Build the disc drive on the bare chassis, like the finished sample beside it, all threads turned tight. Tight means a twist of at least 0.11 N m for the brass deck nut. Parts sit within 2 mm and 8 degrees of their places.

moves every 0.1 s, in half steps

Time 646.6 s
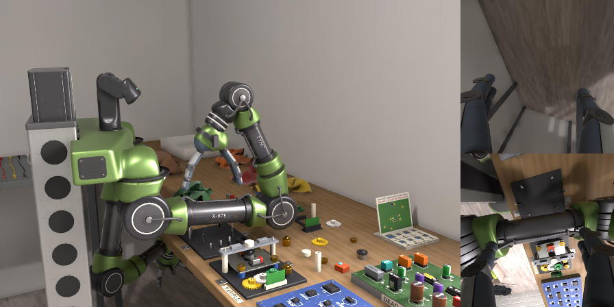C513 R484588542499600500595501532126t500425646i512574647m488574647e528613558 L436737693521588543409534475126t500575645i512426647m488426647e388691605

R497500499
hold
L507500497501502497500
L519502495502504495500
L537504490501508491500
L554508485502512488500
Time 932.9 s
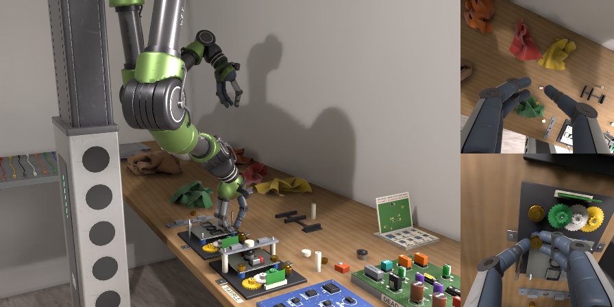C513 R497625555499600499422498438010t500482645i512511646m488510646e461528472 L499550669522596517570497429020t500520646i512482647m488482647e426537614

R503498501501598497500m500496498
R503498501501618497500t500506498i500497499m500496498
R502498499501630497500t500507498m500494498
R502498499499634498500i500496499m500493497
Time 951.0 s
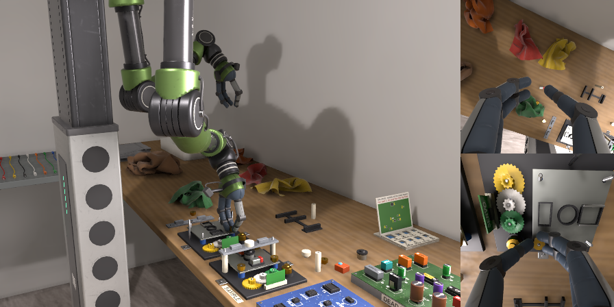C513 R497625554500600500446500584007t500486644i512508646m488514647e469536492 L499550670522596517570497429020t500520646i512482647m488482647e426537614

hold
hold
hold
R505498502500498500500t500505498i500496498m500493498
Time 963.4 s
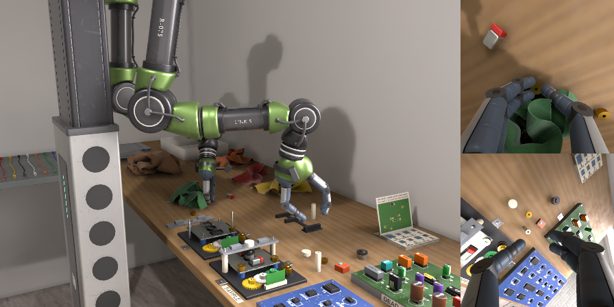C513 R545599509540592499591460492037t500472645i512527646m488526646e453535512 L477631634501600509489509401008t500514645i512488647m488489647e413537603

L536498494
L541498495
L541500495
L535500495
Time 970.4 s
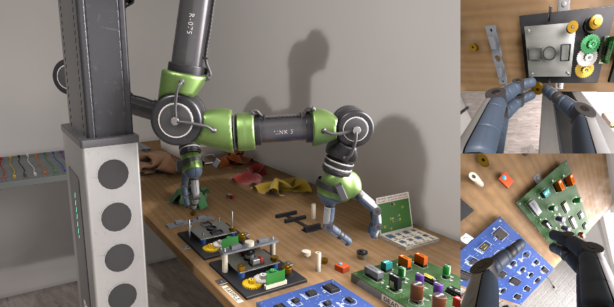C513 R565599472540592499591460492037t500472645i512527646m488526646e471535479 L470609556497600509532510406009t500516645i512490646m488491646e386520586

B500455501
B500465500
B500476500
Lt500494498i500507497m500507497 B500489500
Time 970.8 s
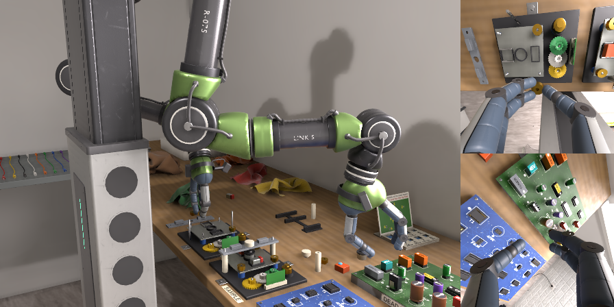C513 R572599460540592500591460492037t500472645i512527646m488526646e479535465 L477609544497599510532510406009t500516645i512490646m488491646e393520571

L497500508
hold
hold
hold
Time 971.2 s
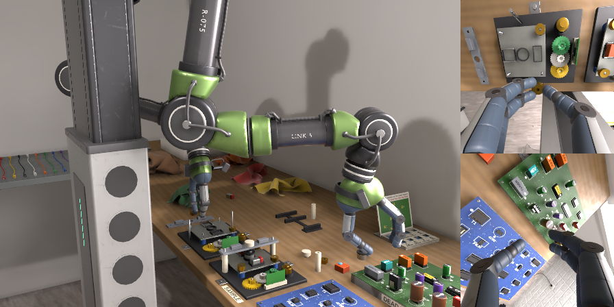C513 R571599462540591499591460492037t500472645i512527646m488526646e479535464 L476609545497600509533509406009t500517645i512490646m488491646e393520570

R504502494500502500500
hold
R501500497
hold
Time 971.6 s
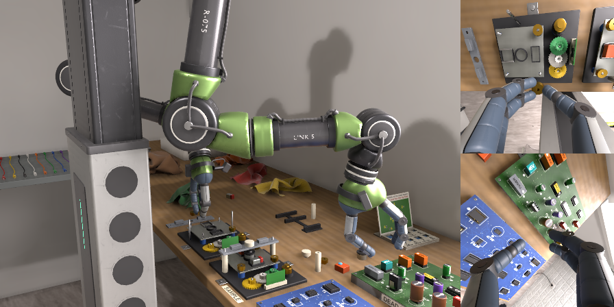C513 R572599461540591499591460491037t500472645i512527646m488526646e479535464 L476609544497600509533510406009t500517645i512490646m488491646e393520570

hold
hold
hold
hold
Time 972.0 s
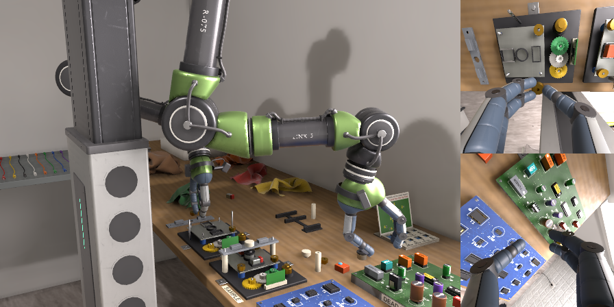C513 R571599461540591499591460491037t500472645i512527646m488526646e479535464 L476609545497600509533510406009t500517645i512490646m488491646e393520570

L501524497
L502550495
L500562496
L501556497
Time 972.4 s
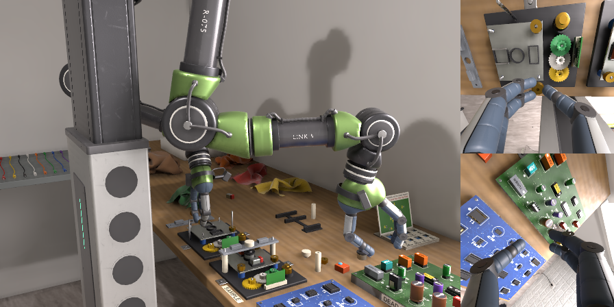C513 R571599461540591499591460491037t500472645i512527646m488526646e479535464 L476616544497600509533510406009t500517645i512490646m488491646e396521571

L500538500
L500520500
L499508498
hold
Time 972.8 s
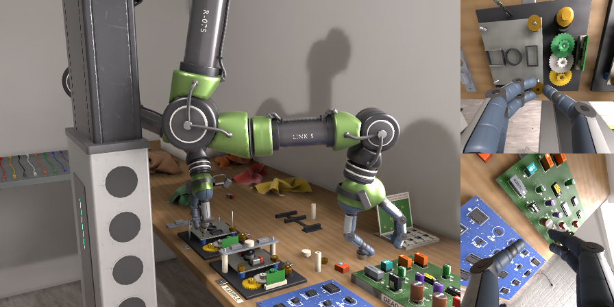C513 R571599461540591499591460491037t500472645i512527646m488526646e479535464 L476620544497600509533510406009t500517645i512490646m488491646e398523571

hold
L500500500
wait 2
L500502500
L501506502
L501508502
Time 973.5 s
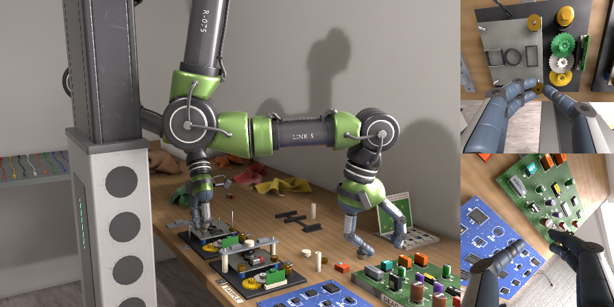C513 R571599461540591499591460491037t500472645i512527646m488526646e479535464 L476621544497600509533510406009t500517645i512490646m488491646e398523570

hold
L500506500
L500508500
L500512500
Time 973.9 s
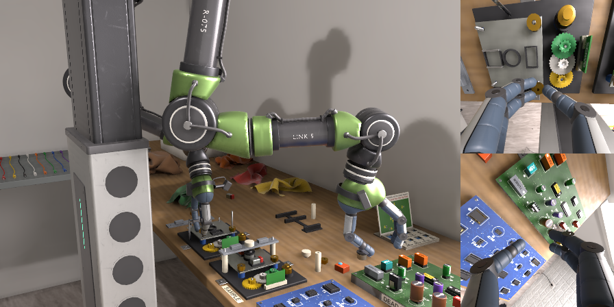C513 R571599461540591499591460491037t500472645i512527646m488526646e479535464 L477622544497600509533510406009t500517645i512490646m488491646e398523570

L500512500
hold
hold
Lt500493498i500505499
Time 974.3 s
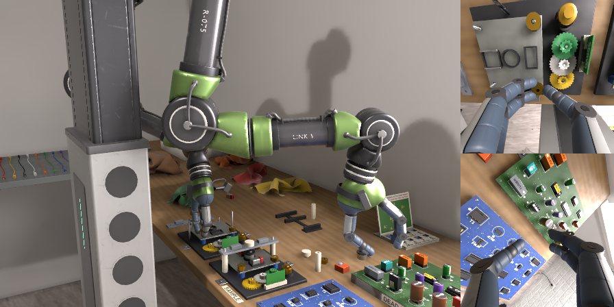C513 R571599461540591499591460491037t500472645i512527646m488526646e479535464 L477623545497600509533510406009t500517645i512491646m488492646e399523570

hold
hold
L497500499
L497502499t500490496i500509496m500509496
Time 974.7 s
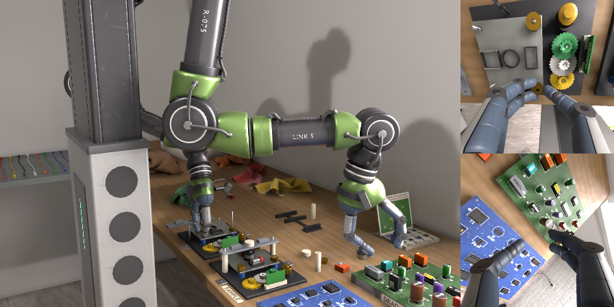C513 R571599461540591499591460491037t500472645i512527646m488526646e479535464 L477623545497600509533510406009t500517645i512490646m488491646e399524570

L497506499t500489496
L499508498
L499510498
L497510499500526500500
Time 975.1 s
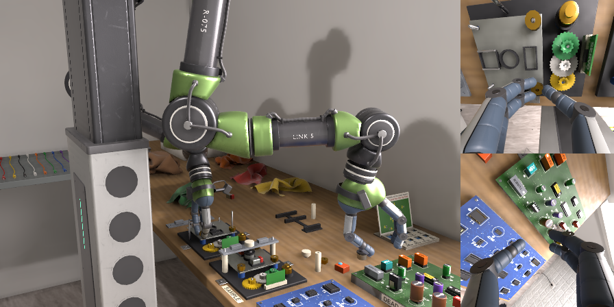C513 R571599461540591499591460491037t500472645i512527646m488526646e479535464 L477624545497600509532510406008t500516645i512490646m488491646e399524570

L498506501500570500500
L498502501500610500500
L498502501498634501500
L498502501498644501500
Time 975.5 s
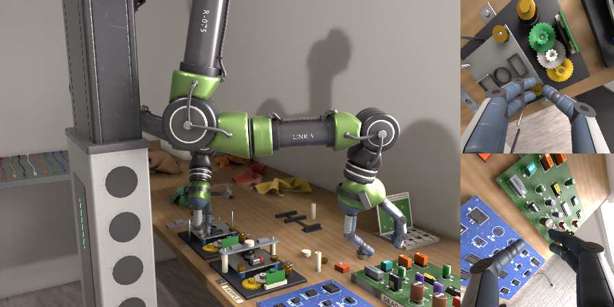C513 R571599461540591499591460491037t500472645i512527646m488526646e479535464 L477625545503599510473510404008t500516644i512490646m488491646e403526566

L498500501499646503500
L501500502499648503500
L501500502501648502500
L501500502501622502500
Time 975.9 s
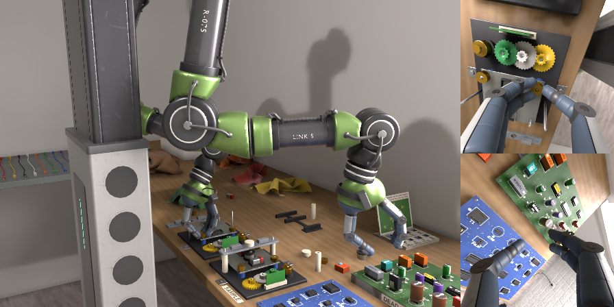C513 R571599461540591499591460491037t500472645i512527646m488526646e479535464 L477625545509600504411510455008t500516645i512490646m488491646e411530569

L502500499501576502500
L502500499501536502500
hold
hold
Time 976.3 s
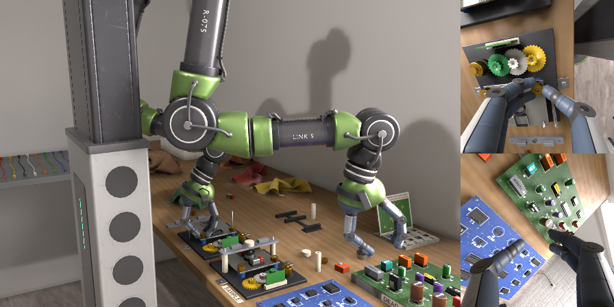C513 R571599461540591499591460491037t500472645i512527646m488526646e479535464 L477625545509600502403509478008t500516645i512490646m488491646e414531571

hold
L499500498497496510500t500493498i500508497m500507497
L499502498496486517500t500497499i500503499m500502499
L499502496494450517500t500501500i500499500m500499500
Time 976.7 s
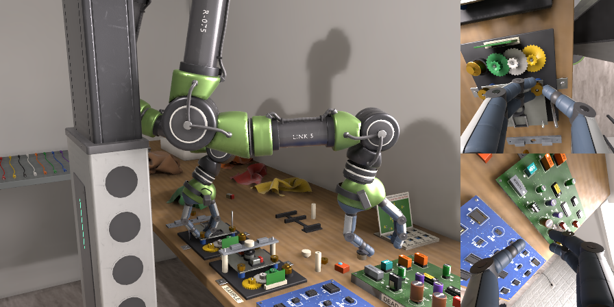C513 R571599461540591499591460491037t500472645i512527646m488526646e479535464 L477625545503600501404503473009t500516645i512490646m488490646e416532569

L499502496496408510500t500502500i500498500m500498500
L499502496498376505500t500503500i500496500m500498500
L499500498498360501500
L499500498500356500500t500502500m500500499
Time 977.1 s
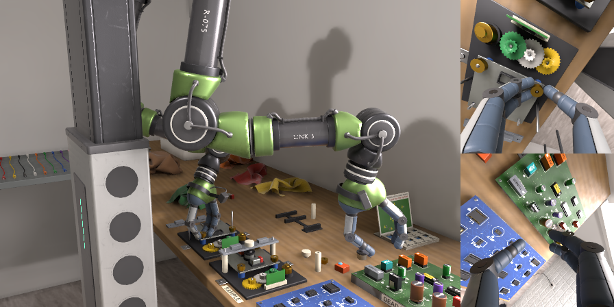C513 R571599461540591499591460491037t500472645i512527646m488526646e479535464 L477625545500600500441500419016t500519645i512486646m488486647e412531563

L499500498500354500500t500499500
L499500498500356500500t500497500
L500498500499362498500i500503500m500499500
L498498501497404499500t500496500i500504500
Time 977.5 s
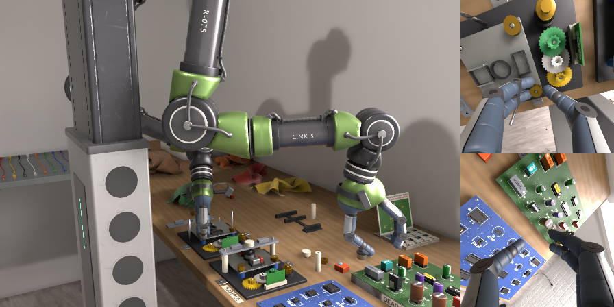C513 R571599461540591499591460491037t500472645i512527646m488526646e479535464 L477625544499600501517501401014t500517645i512487646m488484646e402526559

L498498501499456498500
L497500499499528498500t500496500i500499500
L497500499499586498500t500499500i500501500m500501500
L497500499500622500500t500495498i500506498m500505499
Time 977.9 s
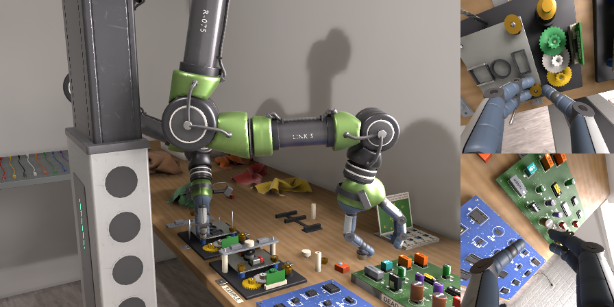C513 R571599461540591499591460491037t500472645i512527646m488526646e479535464 L477625544501600500501500400012t500515645i512487647m488485646e401525559

L497500499500638500500t500491496i500510496m500508497
L498500501501642502500t500489495i500512495m500509497
L498500501501644502500
L498498501501644502500t500492497i500509497m500506498
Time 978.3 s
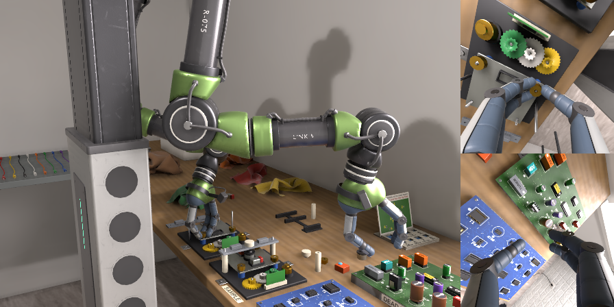C513 R571599461540591499591460491037t500472645i512527646m488526646e479535464 L477625544501600500428501431009t500514644i512489646m488487646e411530563

L498498501501636502500t500493498i500507498m500504499
L498498501499596503500t500498499i500502499m500501499
L498498501499542503500t500501500i500499500m500499500
L500500500501470502500t500502500i500498500m500498500
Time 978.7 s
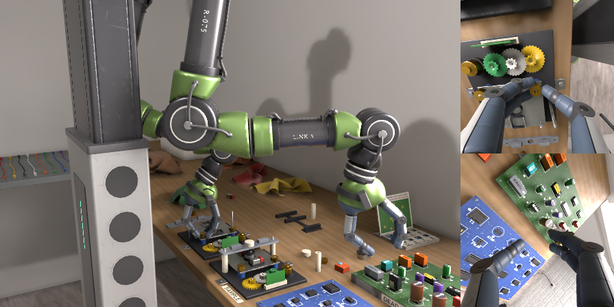C513 R571599461540591499591460491037t500472645i512527646m488526646e479535464 L476625545500600499404500472012t500516645i512487647m488486646e417532568

L499500498501414502500t500502500i500498500m500497500
L501500497500378500500m500498500
L501500497500362500500i500498500m500499500
L502500499500356500500
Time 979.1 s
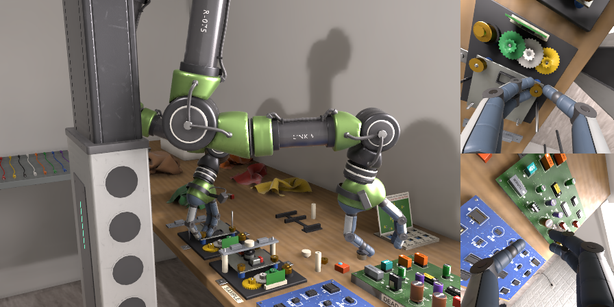C513 R571599461540591499591460491037t500472645i512527646m488526646e479535464 L477625544500600500441500419015t500517645i512486646m488484646e412530563

L500498500500356500500i500498500
L500498500500356500500t500499500i500498500
L500498500499364498500t500497501i500503501m500503501
L500498500499404498500
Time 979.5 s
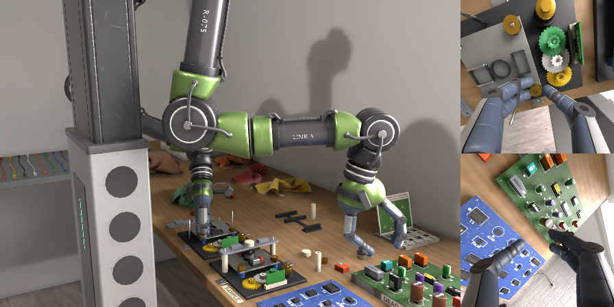C513 R571599461540591499591460491037t500472645i512527646m488526646e479535464 L477625544499600500517501401013t500516645i512486647m488484647e402526559

L500500500499458498500t500496500i500504500m500499500
L498500501499528498500t500498499i500501499m500502499
L497500499499586498500t500493497i500505498m500506498
L497500499500622500500t500489495i500508496m500509497
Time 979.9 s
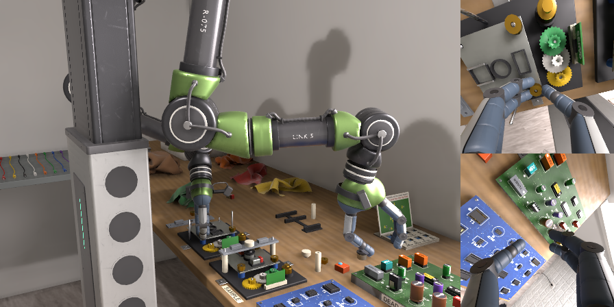C513 R571599461540591499591460491037t500472645i512527646m488526646e479535464 L477625544501600500501500400010t500514645i512487647m488486646e401525558

L497500499500638500500t500491496i500507497m500506498
L498500501501644502500i500508497m500506498
L498498501501644502500t500491496i500508497m500507498
L499498503501644502500t500489496i500509497
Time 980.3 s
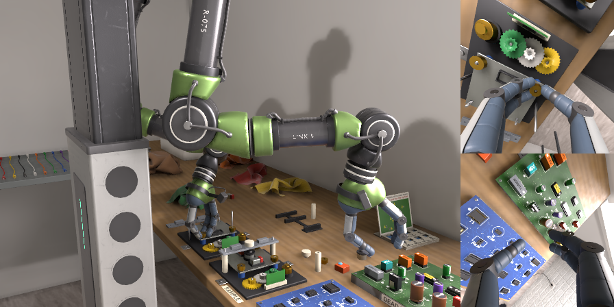C513 R571599461540591499591460491037t500472645i512527646m488526646e479535464 L477625544501600500428501431009t500514645i512488646m488487646e411530563

L499498503499636503500t500491497i500507498m500506498
L498498501499596503500t500497499i500502499m500502499
L500500500501542502500t500501500i500499500m500499500
L500500500501472502500t500502500i500498500m500497500
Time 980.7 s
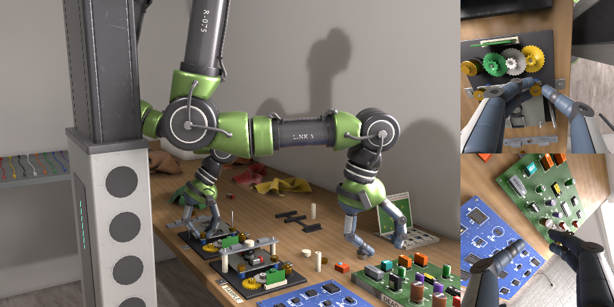C513 R571599461540591499591460491037t500472645i512527646m488526646e479535464 L476625545500600500404500472011t500515645i512487646m488486646e417532568

L502500499500414500500t500503500i500497500m500497500
L501500497500378500500m500497500
L501500497500362500500
L499500498500358500500i500498500m500499500
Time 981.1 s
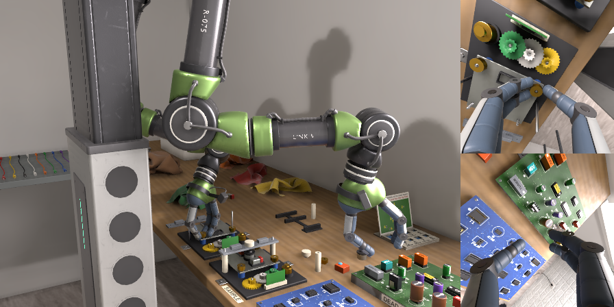C513 R571599461540591499591460491037t500472645i512527646m488526646e479535464 L477625544500600500442500419016t500518645i512485646m488483646e412530563

L500500500500356500500i500498500
L500500500500356500500i500498500
L500498500499362498500t500497500i500502500m500503500
L500498500499404498500t500496501i500503501m500504501
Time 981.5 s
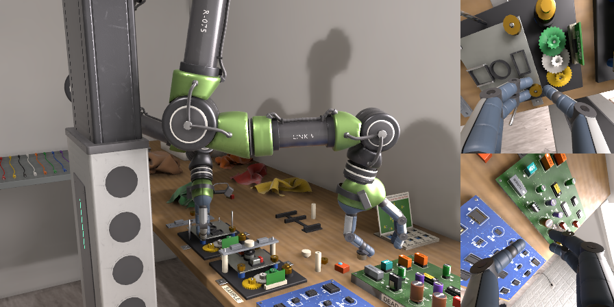C513 R571599461540591499591460491037t500472645i512527646m488526646e479535464 L477625544499600501517501401015t500516645i512485646m488484646e402526559

L498498501499458498500t500496500
L500500500499530498500t500495500i500504500m500499500
L498500501499586498500t500497499i500502499m500502499
L498500501500622500500t500492497i500505498m500506498
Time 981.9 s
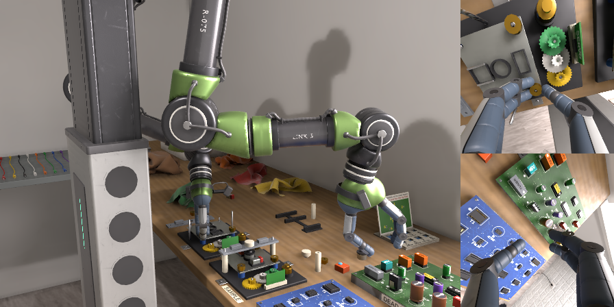C513 R571599461540591499591460491037t500472645i512527646m488526646e479535464 L477625544501600500501500400011t500515646i512486647m488485647e401525559

L498500501500638500500t500488494i500509496m500510496
L498500501501644502500t500487494m500510496
L498500501499646503500t500487494i500510496
L499498503499646503500m500509497
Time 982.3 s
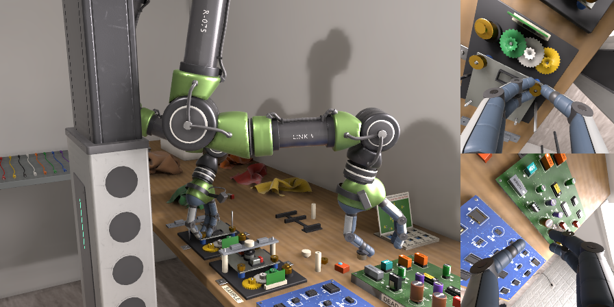C513 R571599461540591499591460491037t500472645i512527646m488526646e479535464 L476625544501600500428501430008t500513645i512488646m488487646e411530563

L499498503501638502500
L500498500501600502500
L500498500501556502500
L500498500501524502500
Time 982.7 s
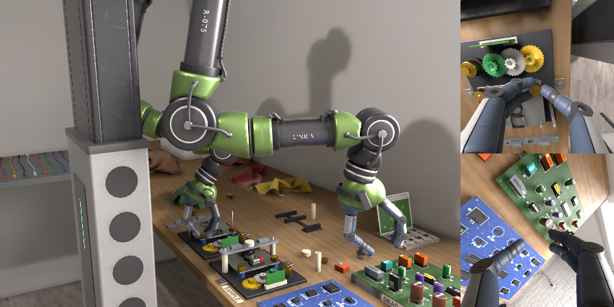C513 R571599461540591499591460491037t500472645i512527646m488526646e479535464 L476625545500600500403500476008t500513645i512488646m488487646e418532568

hold
hold
hold
hold
hold
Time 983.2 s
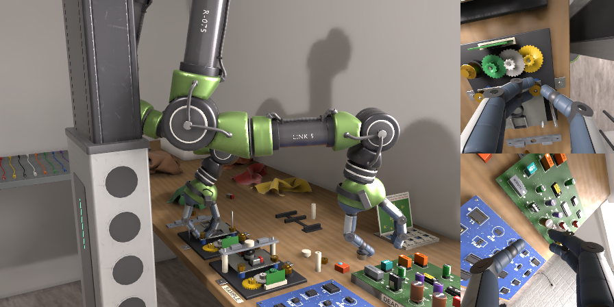C513 R571599461540591499591460491037t500472645i512527646m488526646e479535464 L476625545500600500403500478008t500513645i512488646m488487646e418533568

L502498499500496500500t500494498i500505499m500504499
L501498497500486500500t500499500i500501500m500501500
L501500497500450500500t500501500i500498500m500499500
L501500497500408500500t500502500i500497500m500497500
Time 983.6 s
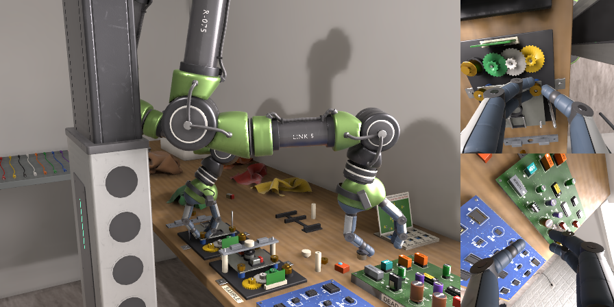C513 R571599461540591499591460491037t500472645i512527646m488526646e479535464 L476625545500600500405500469011t500515646i512487646m488486647e418532568

L501500497500376500500t500503500i500496500m500497500
L499500498500362500500t500502499
L500500500500358500500m500498500
L500500500499356498500
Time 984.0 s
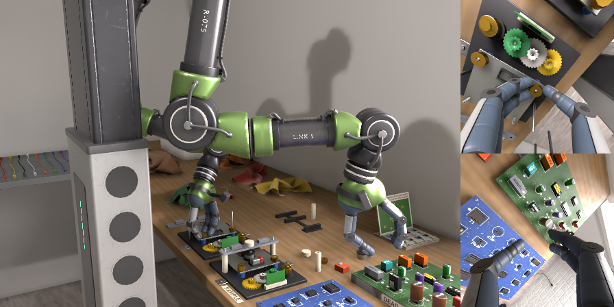C513 R571599461540591499591460491037t500472645i512527646m488526646e479535464 L477625544500600501450500413017t500518645i512484646m488483646e410530562

L500500500499356498500
L498500501499364498500t500497501i500503500m500503500
L498500501499404498500i500504500m500504500
L498500501499458498500t500496500i500504500m500501500
